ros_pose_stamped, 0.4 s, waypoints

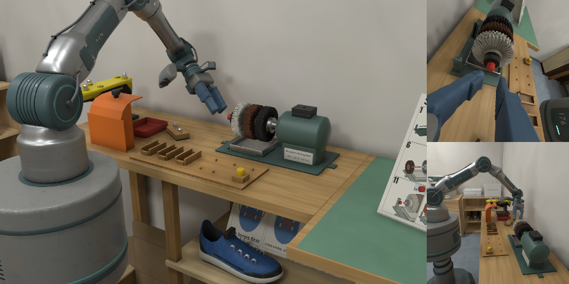R 616 2 110, -16 -76 -63, -97 -1 26, 28. Base. Camera -480 -954 569, 70 62 -37, 65 -76 -3
pose: {position: {x: 0.6164, y: 0.0021, z: 0.1098}, orientation: {x: 0.678, y: -0.596, z: 0.211, w: 0.375}}
gripper: {position: 0.0284}
base: {forward: 0.0000, left: 0.0000, turn_left: 0.000}

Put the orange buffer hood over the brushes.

pose: {position: {x: 0.5734, y: 0.0887, z: 0.1682}, orientation: {x: 0.560, y: -0.735, z: 0.246, w: 0.291}}
gripper: {position: 0.0444}
base: {forward: 0.0000, left: -0.0001, turn_left: -0.001}
